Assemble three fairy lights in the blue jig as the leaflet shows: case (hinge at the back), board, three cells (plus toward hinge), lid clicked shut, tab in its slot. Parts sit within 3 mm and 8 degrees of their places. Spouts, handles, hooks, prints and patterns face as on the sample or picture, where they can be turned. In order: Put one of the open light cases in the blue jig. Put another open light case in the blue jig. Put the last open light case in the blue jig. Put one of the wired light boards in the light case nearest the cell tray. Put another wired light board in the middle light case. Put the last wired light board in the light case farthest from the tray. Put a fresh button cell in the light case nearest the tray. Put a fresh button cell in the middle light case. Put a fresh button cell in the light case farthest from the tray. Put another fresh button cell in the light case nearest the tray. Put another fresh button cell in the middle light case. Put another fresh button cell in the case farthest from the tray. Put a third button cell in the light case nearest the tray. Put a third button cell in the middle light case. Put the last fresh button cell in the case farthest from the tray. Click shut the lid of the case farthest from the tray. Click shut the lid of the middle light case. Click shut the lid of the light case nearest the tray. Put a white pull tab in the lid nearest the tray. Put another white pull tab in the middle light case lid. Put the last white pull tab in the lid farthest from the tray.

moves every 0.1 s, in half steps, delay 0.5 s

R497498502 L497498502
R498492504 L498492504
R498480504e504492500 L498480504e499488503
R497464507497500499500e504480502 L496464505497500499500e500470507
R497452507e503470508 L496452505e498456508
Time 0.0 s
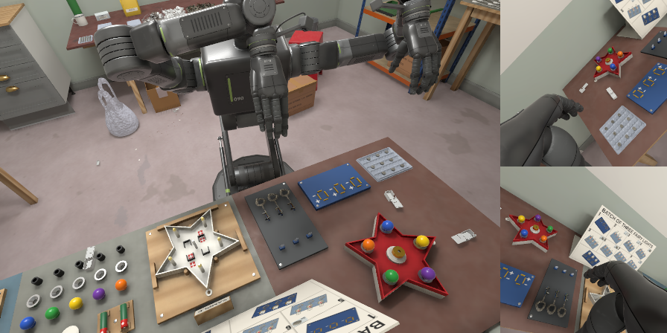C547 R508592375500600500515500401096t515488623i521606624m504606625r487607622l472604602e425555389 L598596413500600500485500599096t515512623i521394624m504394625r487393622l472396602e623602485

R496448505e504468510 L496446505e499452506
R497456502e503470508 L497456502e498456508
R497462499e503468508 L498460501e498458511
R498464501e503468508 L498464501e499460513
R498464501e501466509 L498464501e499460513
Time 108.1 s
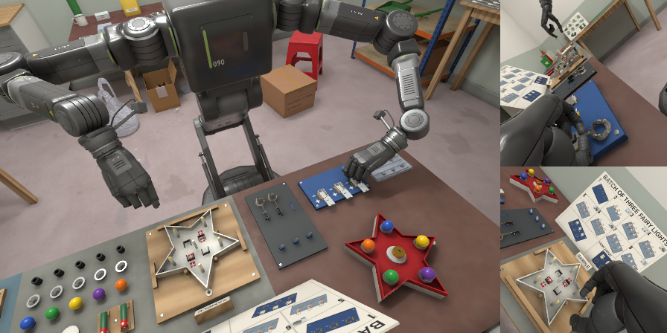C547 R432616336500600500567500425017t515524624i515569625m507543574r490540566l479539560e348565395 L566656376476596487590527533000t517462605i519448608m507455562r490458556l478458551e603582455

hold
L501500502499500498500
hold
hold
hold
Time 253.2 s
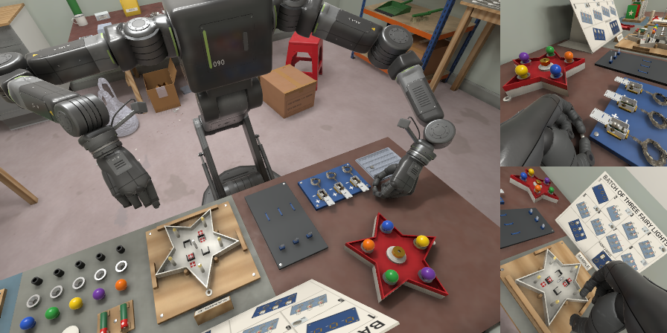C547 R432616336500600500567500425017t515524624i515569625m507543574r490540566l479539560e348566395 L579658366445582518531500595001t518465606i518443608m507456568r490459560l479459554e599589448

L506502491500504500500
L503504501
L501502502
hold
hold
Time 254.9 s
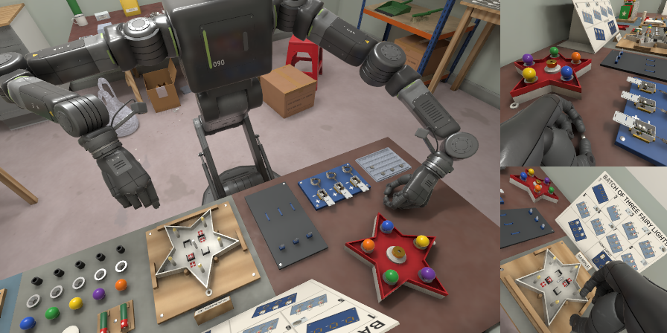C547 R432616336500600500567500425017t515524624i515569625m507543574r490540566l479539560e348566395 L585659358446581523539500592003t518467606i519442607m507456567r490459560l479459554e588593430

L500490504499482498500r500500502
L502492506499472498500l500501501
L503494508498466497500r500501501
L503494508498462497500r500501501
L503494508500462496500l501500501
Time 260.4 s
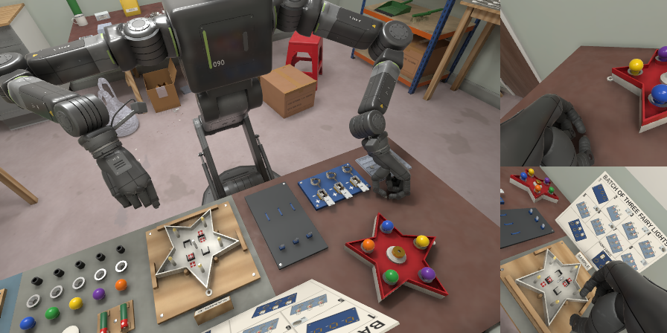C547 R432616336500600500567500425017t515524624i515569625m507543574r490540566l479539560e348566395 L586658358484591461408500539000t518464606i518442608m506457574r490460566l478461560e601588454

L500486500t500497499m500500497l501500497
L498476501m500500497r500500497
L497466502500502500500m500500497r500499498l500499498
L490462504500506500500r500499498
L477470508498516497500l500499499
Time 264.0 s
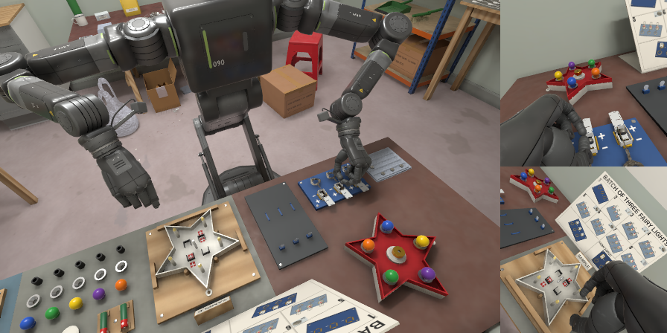C547 R432616336500600500567500425017t515524624i515569625m507543574r490540566l479539560e348566395 L555650367469589466450515585000t517463607i519446608m506457569r490459561l479460555e604586463

L503502498
L503502498
hold
L502502499
hold
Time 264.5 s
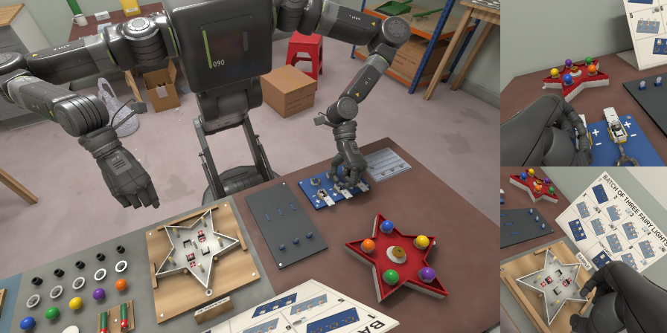C547 R432616336500600500567500425017t515524624i515569625m507543574r490540566l479539560e348566395 L553653366469589466450515585000t517463607i519446608m506457569r490459561l479460555e603588462

L502502499
hold
hold
Lt500497498
Lt500498499i500501500
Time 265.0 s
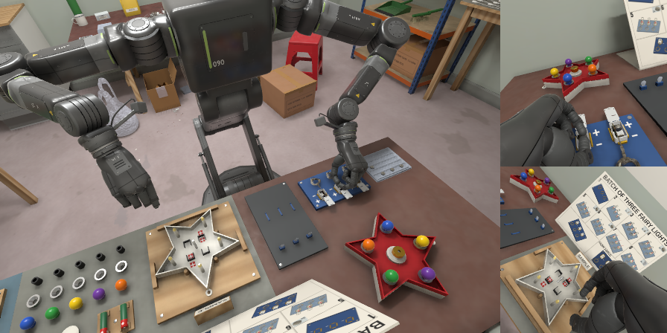C547 R432616336500600500567500425017t515524624i515569625m507543574r490540566l479539560e348566395 L553653366469589466450515585000t517463607i519446608m506457569r490459561l479460555e603588461

Lt500501500i500499500
L500496500
L500494500t500502500i500498499
L504488500i500497500m500500501r500500501l500500501
L509484504t500499500m500500502r500500502l500500502
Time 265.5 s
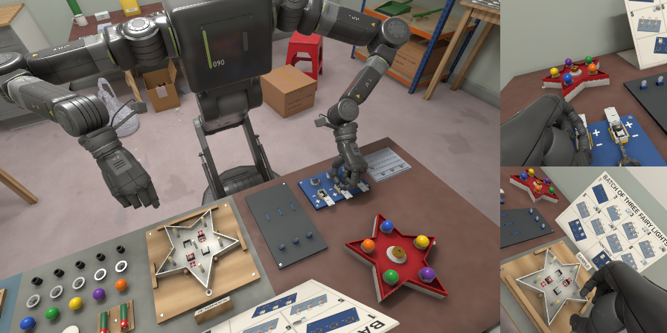C547 R432616336500600500567500425017t515524624i515569625m507543574r490540566l479539560e348566395 L554654366469589466450515585000t517462606i519446608m506457569r490459561l479460555e603588461

L513482506t500499500m500501503
L516482507m500501503r500500502l500500502
L514486503m500500503r500500502
Lr500500502
Lr500500502l500500501
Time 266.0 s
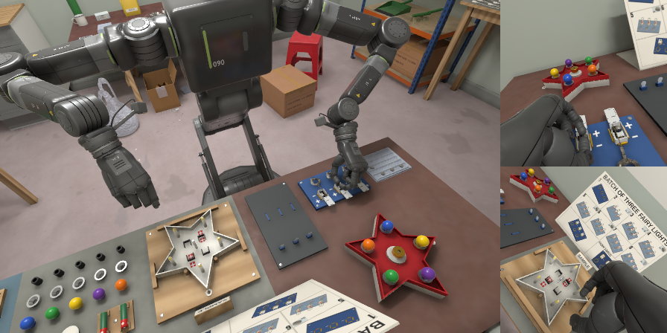C547 R432616336500600500567500425017t515524624i515569625m507543574r490540566l479539560e348566395 L554653365469589466450515585000t517464606i519444608m506457569r490459561l479460555e603588462

Lm500499501
hold
Ll501501501
hold
hold
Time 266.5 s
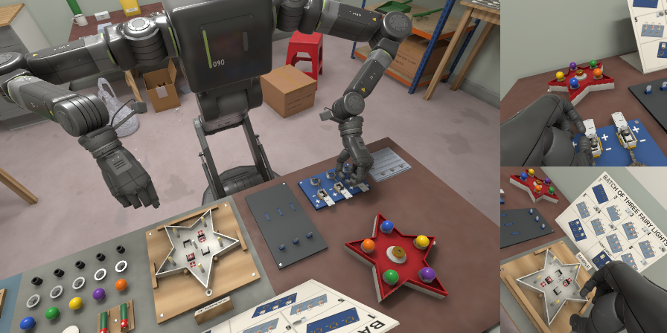C547 R432616336500600500567500425017t515524624i515569625m507543574r490540566l479539560e348566395 L557649366468589466450515585000t517463606i519443608m506457573r490459565l478460558e604585464

Le496520512
Le492536521
Le489540524
Le488540522
Le487540520
Le485540521
Le482542521
Le481542519
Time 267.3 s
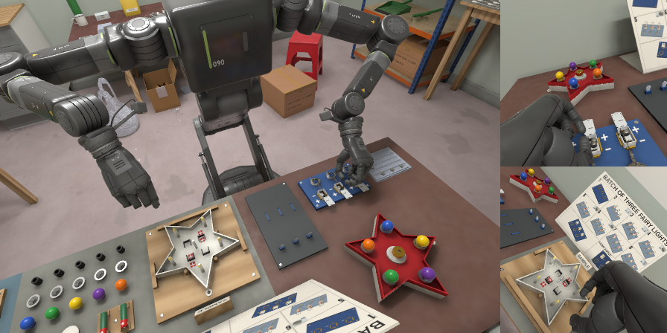C547 R432616336500600500567500425017t515524624i515569625m507543574r490540566l479539560e348565395 L557649366468589466450515585000t517463606i519443608m506456574r490459566l479461560e603589466

Le477546519
Le474546519
Le471548518
Le466550517
Le461552517
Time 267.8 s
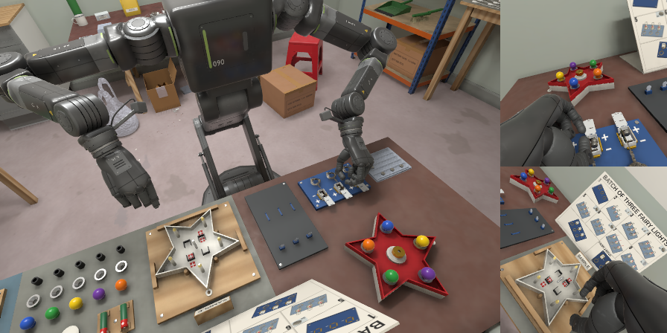C547 R432616336500600500567500425017t515524624i515569625m507543574r490540566l479539560e348565395 L557649366469589466450515585000t517463606i519443608m506456574r490459566l479461560e599600472

Le457554515
Lt500501500e453556511
L501496502t500504500i499496500e464540506
L501490502499502498500e486514504
L506486501501508497500
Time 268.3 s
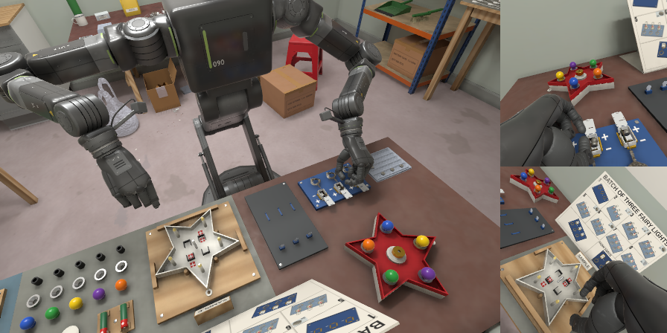C547 R432616336500600500567500425017t515524624i515569625m507543574r490540566l479539560e348565395 L557649367468589466450515585000t517463606i519443608m506456574r490459566l479461560e592612476

L512488504502516496500
L517494508504524495500
L523498509505532492500
L524502511505536492500
L525504513504536491500
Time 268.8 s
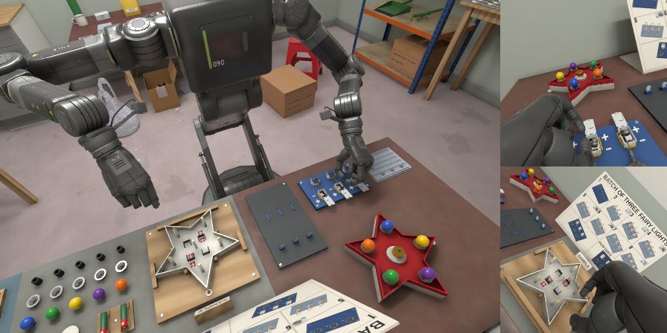C547 R432616336500600500567500425017t515524624i515569625m507543574r490540566l479539560e348566395 L557649367469589466451515586003t517466606i518440608m507456574r490459566l479461560e583623479

L525504513504538491500
L525502513504538491500
L525502513501536490500
L525504513501538490500
L522504512501538490500
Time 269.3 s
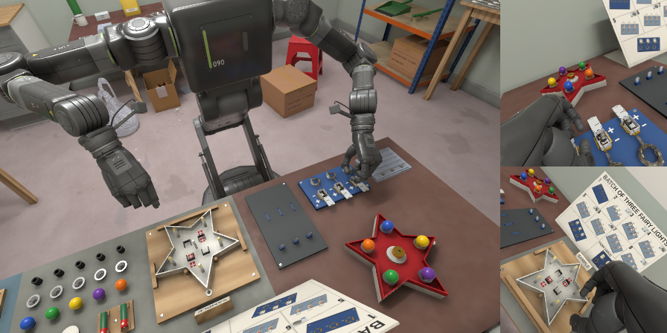C547 R432616336500600500567500425017t515524624i515569625m507543574r490540566l479539560e348566395 L561648369467592477473514595004t517467606i518439608m507456574r490459566l479461560e592612479

L522504512499538491500
L521506515499538491500
L521504515498538489500
L523504514498538489500
L523504514498538489500
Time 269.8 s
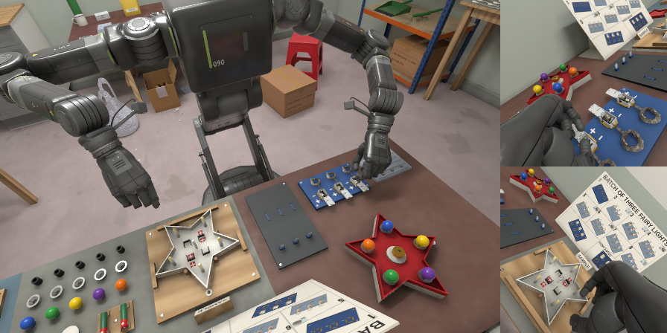C547 R432616336500600500567500425017t515524624i515569625m507543574r490540566l479539560e348566395 L567649373470595489504513599004t517467606i518439608m507456574r490459566l479461560e598602478

L523504514496538490500
L523504514495538489500
L521504515494538490500
L521504515495536492500
L521506515495536492500
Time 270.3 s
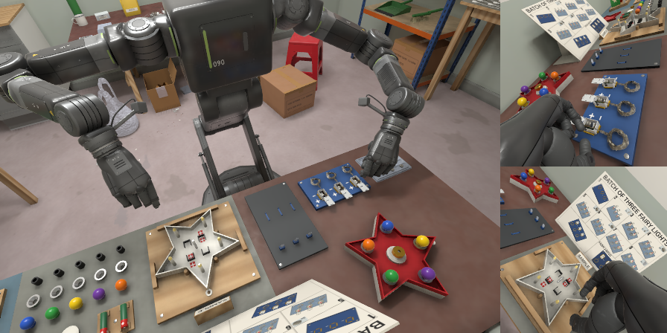C547 R432616336500600500567500425017t515524624i515569625m507543574r490540566l479539560e348566395 L574650377477597498542512590004t517467606i518439608m507456574r490459566l479461560e599601475

L523506514495538492500
L523504514493536493500
L521506515492534495500
L517508513494530494500
L513512509495522496500
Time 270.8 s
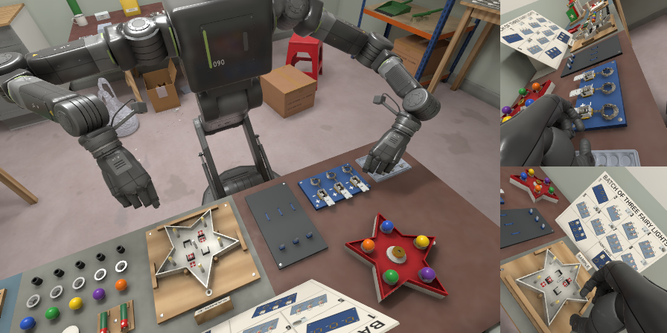C547 R432616336500600500567500425017t515524624i515569625m507543574r490540566l479539560e348566395 L580652381485599500571511570004t517467606i518439608m507456574r490459566l479461560e598602471

L509514506499512498500
L504512502500504500500
L500506500
L498502501
hold
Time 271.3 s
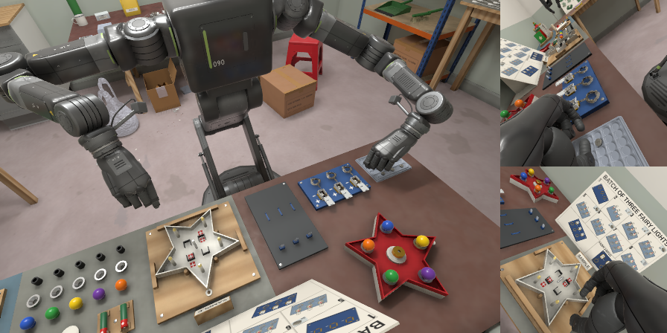C547 R432616336500600500567500425017t515524624i515569625m507543574r490540566l479539560e348566395 L586654385491600497590509543004t517467606i518439608m507456574r490459566l479461560e598602467

hold
hold
L499500503
L499502506
L498504508
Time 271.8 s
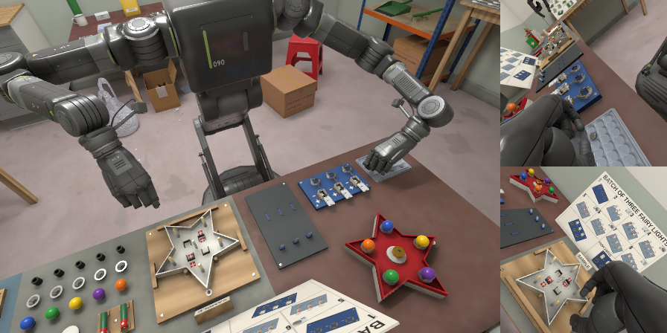C547 R432616336500600500567500425017t515524624i515569625m507543574r490540566l479539560e348566395 L587657385491600497592509538004t517467606i518439608m507456574r490459566l479461560e597603466

L496504509
L498506508499500498500
L499506506
L499508503
L500508500
L500506500
hold
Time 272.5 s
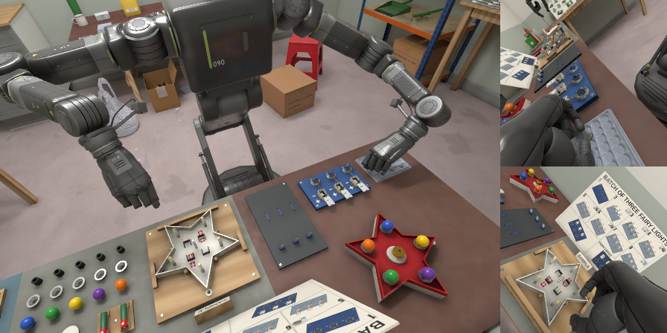C547 R432616336500600500567500425017t515524624i515569625m507543574r490540566l479539560e348566395 L586658387492600497592509538004t517467606i518439608m507456574r490459566l479461560e597603468

hold
L500500500
Li500500499
Lt500495500i500505500
hold
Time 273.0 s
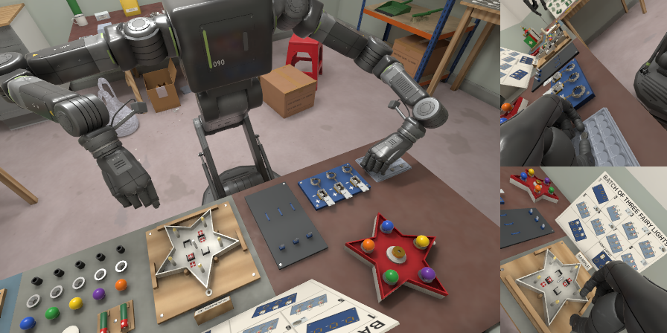C547 R432616336500600500567500425017t515524624i515569625m507543574r490540566l479539560e348566395 L586660387492600497592508538004t517467606i518439608m507456574r490459566l479461560e597604468

hold
Lt500502499i500501499
Lt501500498i501503498m500500498r500500498l500500498
Lm500500497r500500497
Lt500498499m500500497l500500497
L500498500m500500497r500500497
L500492500m500500497l500499498
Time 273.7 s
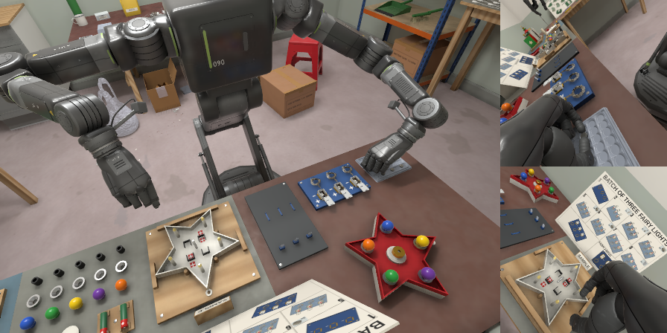C547 R432616336500600500567500425017t515524624i515569625m507543574r490540566l479539560e348566395 L586660387492600497592508538000t517464607i518442609m507456574r490459566l479461560e597604468

L500484500m500500497r500499498l500499498
L500478496504496502500
L498478489509490504500
L498482482512482504500
L496488474518474505500
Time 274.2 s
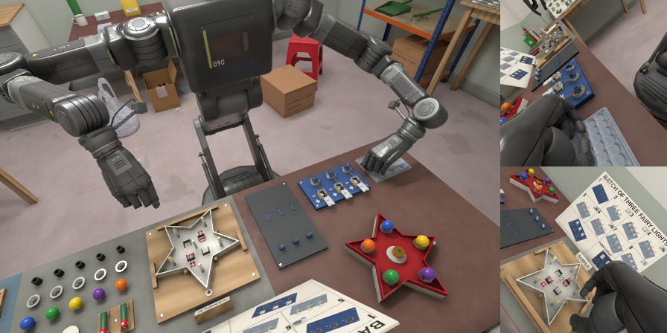C547 R432616336500600500567500425017t515524624i515569625m507543574r490540566l479539560e348566395 L586660387492600497592508538001t517465606i519443608m507456570r490459562l479461556e597604468

L496496472520470509500
L497498469520468509500
L496498472518468510500
L496496472519470512500
L496498472517470513500
